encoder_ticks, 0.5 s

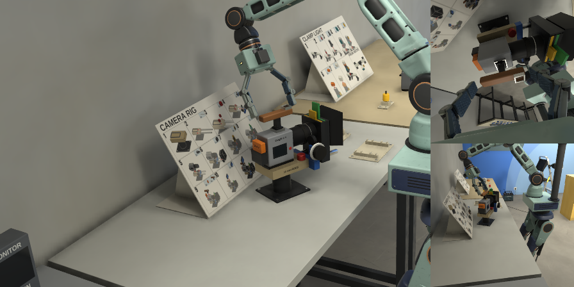R joints 11 35 19 81 5 92 -148, 464 74 260, -45 22 -87, -43 -90 0, 123. Torso joints 418. Base. Camera -388 1579 870, 54 -76 -38, -83 -54 -10
2178,2442,2269,2966,2103,3094,364,123,418,0,0,2048

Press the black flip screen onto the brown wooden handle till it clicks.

2181,2458,2244,2865,2098,3171,431,123,417,0,0,2048
